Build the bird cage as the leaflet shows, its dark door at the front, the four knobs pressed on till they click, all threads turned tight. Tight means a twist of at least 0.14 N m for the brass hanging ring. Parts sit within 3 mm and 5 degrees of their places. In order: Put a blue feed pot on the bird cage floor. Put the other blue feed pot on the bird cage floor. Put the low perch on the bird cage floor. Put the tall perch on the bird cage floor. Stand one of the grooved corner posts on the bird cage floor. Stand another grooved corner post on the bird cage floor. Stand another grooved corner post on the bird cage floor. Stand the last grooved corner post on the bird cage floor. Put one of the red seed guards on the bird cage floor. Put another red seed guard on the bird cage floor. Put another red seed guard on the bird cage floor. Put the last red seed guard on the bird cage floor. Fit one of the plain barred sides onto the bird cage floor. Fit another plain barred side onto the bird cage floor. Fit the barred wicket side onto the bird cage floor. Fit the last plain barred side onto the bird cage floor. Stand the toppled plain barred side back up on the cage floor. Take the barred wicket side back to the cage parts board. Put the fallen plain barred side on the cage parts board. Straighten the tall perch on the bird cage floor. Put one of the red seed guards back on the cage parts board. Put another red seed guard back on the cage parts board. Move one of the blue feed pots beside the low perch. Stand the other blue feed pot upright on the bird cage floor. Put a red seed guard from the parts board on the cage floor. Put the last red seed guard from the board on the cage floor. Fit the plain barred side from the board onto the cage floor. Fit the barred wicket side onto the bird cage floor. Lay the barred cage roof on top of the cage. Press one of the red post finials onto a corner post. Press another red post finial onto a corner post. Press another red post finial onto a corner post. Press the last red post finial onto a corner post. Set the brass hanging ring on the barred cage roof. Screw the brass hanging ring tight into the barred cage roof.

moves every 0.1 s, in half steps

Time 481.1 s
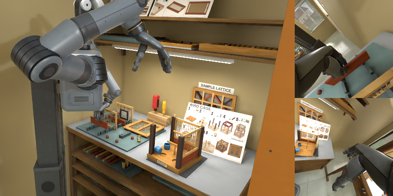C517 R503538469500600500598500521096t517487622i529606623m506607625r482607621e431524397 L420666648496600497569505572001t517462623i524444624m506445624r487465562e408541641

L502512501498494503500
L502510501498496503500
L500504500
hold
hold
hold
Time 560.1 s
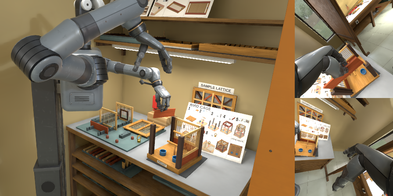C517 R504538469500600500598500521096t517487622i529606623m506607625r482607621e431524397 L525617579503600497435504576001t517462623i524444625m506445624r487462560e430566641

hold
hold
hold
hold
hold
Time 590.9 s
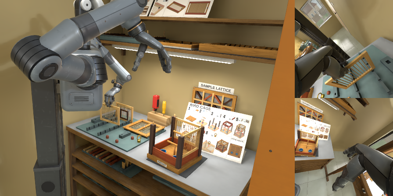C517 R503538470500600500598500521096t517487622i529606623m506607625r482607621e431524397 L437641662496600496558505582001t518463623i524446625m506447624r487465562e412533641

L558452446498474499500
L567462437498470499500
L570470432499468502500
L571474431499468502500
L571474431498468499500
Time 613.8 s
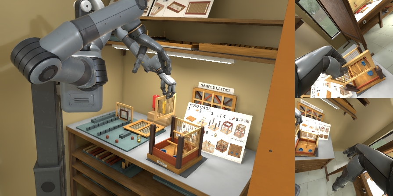C517 R503540470500600500598500521096t517487622i529606623m506607625r482607621e431526397 L532598586502600495427505568001t517461623i524444626m506443624r487462559e443502619

R500520500e500524500 L500498500e492508491
R498526499e500528500 L500498500e490514490
R498530499e500532500 Le486518492
R500534500e500534500 Le486522492
R500536500e500538500 L500498500e485524494
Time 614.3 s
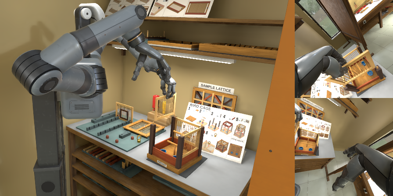C517 R503548469500600500598500521096t517487622i529606623m506607625r482607621e431534397 L532597586502600495427505568001t517461623i524444626m506443624r487462559e440506617

R500538500e500540500 Le483526492
R500542500e500542500 Le483528492
R500542500e500542500 Le485530494
R500542500e500542500 Le485530494
R500542500e497542500 Le485532494
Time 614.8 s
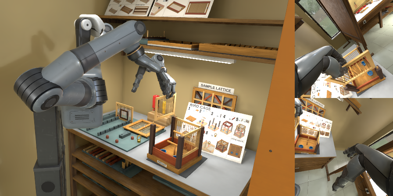C517 R503560469500600500598500521096t517487622i529606623m506607625r482607621e431545397 L532597586502600495427505568001t517461623i524444626m506443624r487462559e436514615

R500542500e500542500 Le486534495
R500542500e500542500 Le486534495
R500540500e500542500 Le486534495
R498538499e503542500 L500500500e489534494
R498534499e503538500 Le491532496
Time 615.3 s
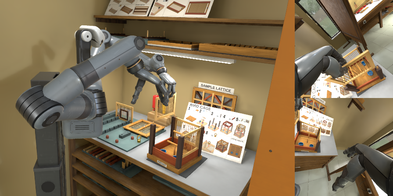C517 R503571469500600500598500521096t517487622i529606623m506607625r482607621e431557397 L532597586501600495427505568001t517461623i524444626m506443624r487462559e432524614

R500530500e500532500 Le491528496
R500528500e500528500 Le492524497
R499524502e500524500 Le494520498
R499520502e500520500 L500502500e496518499
R500516500e500514500 Le497514500
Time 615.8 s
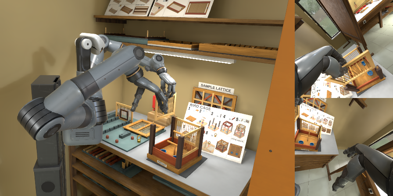C517 R503578470500600500598500521096t517487622i529606623m506607625r482607621e431564397 L532597586502600495427505568001t517461623i524444626m506443624r487462559e431530613

R500510500e500510500
hold
hold
hold
hold
hold
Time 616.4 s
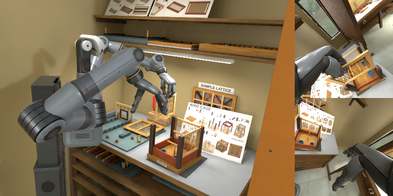C517 R503579470500600500598500521096t517487622i529606623m506607625r482607621e431565397 L532597586501600495427505568001t517461623i524444626m506443624r487462559e430532613

Le497514520
L498500499e498528536
Le497532538
Le501532533
hold
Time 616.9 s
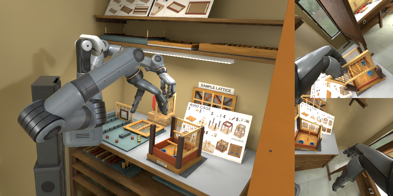C517 R503579470500600500598500521096t517487622i529606623m506607625r482607621e431565397 L532598586501600495427505568001t517461623i524444626m506443624r487462559e430538621

hold
hold
L500512500
L499526504500502500500
L499526504
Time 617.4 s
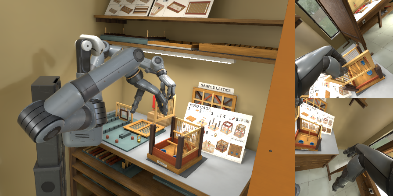C517 R503579469500600500598500521096t517487622i529606623m506607625r482607621e431565397 L532601586501600495428505569001t517461623i524444626m506443624r487462559e431539622

L500518503
L500514500
L500514497
hold
L500504500
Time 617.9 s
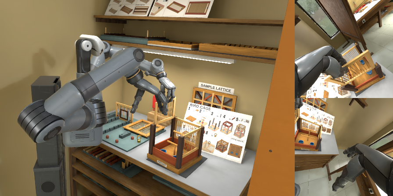C517 R503579469500600500598500521096t517487622i529606623m506607625r482607621e431565397 L532604586501600495428505569001t517461623i524444626m506443624r487462559e431540622

hold
hold
hold
L500520500
L500546500
L500568500
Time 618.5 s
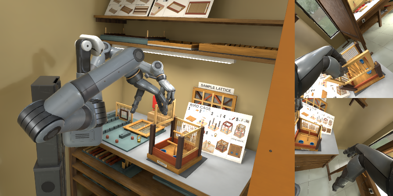C517 R503579469500600500598500521096t517487622i529606623m506607625r482607621e431565397 L532610586501600495428505569001t517461623i524444626m506443624r487462559e433541623

L500578500
L500584500
L500584500
L500572497
L498556499
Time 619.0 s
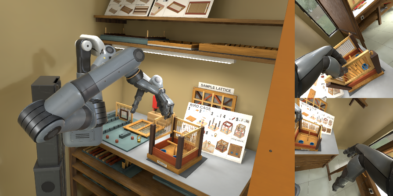C517 R503579470500600500598500521096t517487622i529606623m506607625r482607621e431565397 L532631586501600495428504569001t517461623i524444626m506443624r487462559e439546625

L498540499
L500528500
L500514500
hold
hold
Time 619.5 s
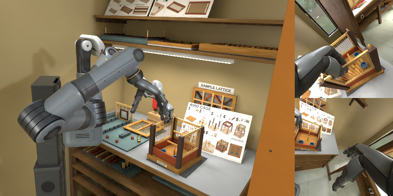C517 R503579470500600500598500521096t517487622i529606623m506607625r482607621e431565397 L532638586501600495428505569001t517461623i524444626m506443624r487462559e441549626

hold
Lt503485494i499512496m500508496
Lt500501500i500501500m500501500
Li500499500m500499500
Lt500501500i500499500m500498500
Lt500501500i500498500m500498500
Lt500502500i500497500m500497500
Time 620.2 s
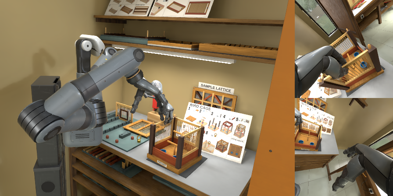C517 R503579470500600500598500521096t517487622i529606623m506607625r482607621e431565397 L532638586501600495428505569006t516464623i524442626m506441624r487462559e441549626

Lt500507500i501491499m500494500r500499503
Li501494498m500495500r500499504
Lt501504500i500497499m500498500r500498506
hold
L500490500i500501500r500499503e494504505
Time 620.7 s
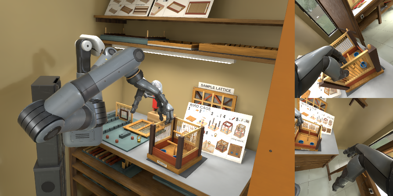C517 R503579470500600500598500521096t517487622i529606623m506607625r482607621e431565397 L532638586501600495428505569017t517470623i525435625m506436624r487460565e441549626

L500472500e488498503
R500500500 L500456500e484484495
L500444500
L498444499
L500458500
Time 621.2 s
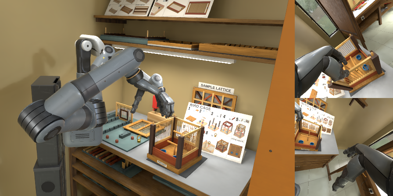C517 R503579469500600500598500521096t517487622i529606623m506607625r482607621e431565397 L532626586502600495428505569017t517470623i525436625m506437624r487460566e437546625

L500476500
hold
L500498500
hold
hold
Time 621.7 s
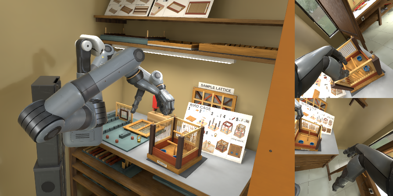C517 R503579470500600500598500521096t517487622i529606623m506607625r482607621e431565397 L532623586501600495428505569017t517470623i525436625m506437624r487460566e436544625

L500500500498500499500
L504500501496498495500
L508498503494494491500
L512496507490490487500
L516494512484486481500
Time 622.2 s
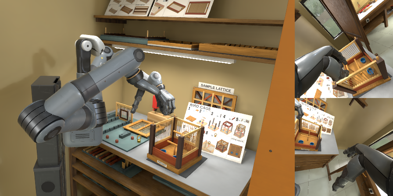C517 R503579469500600500598500521096t517487622i529606623m506607625r482607621e431565397 L534622587510599489425515564017t517470623i525436625m506437624r487460566e434547628

L519492522483478475500
L518490536483470472500
L515490551483464472500
L509494569485458474500
L498502586488450479500
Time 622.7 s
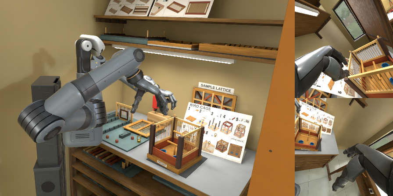C517 R503579470500600500598500521096t517487622i529606623m506607625r482607621e431565397 L539620601539591483416542533017t517470623i525436625m506437624r487460566e420562637

L482510601491444486500
L463520610493442492500e414568508
L443534614496440502500e408570499
L422548609498442513500e411566489
L406554597498446519500e411560479
